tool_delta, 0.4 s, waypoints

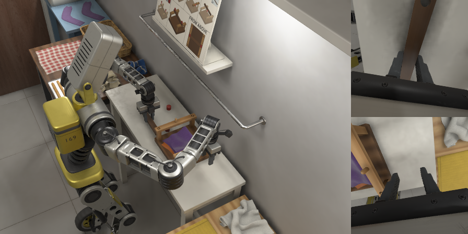R 156 1323 1094, 0 100 0, 47 0 -88, 46. L -118 1458 1466, 0 100 0, 89 0 45, 27. Base. Camera 1485, 1 70 71, 100 -1 0

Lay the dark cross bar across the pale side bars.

R500500500 L487507405501500499490 B500500500
